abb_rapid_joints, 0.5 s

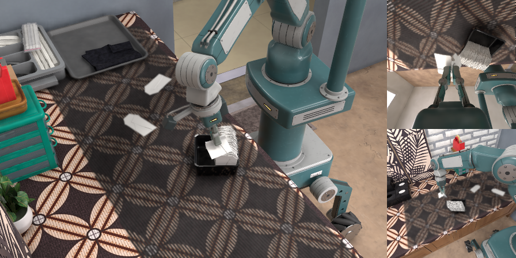R joints -35 34 76 12 77 33, 456 357 184, -20 9 -97, -4 -100 -9, 3. Base. Camera 816 1067 955, -29 -67 -68, -92 40 0
MoveAbsJ [-35.2,33.8,76.3,11.6,76.7,33.4], vmax, fine, tool0;
g_MoveTo 2.8;
Set_base [0.0,0.0,0.0];

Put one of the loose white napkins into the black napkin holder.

MoveAbsJ [-27.2,31.9,88.8,14.3,71.2,41.9], vmax, fine, tool0;
g_MoveTo 5.4;
Set_base [0.0,0.1,0.0];
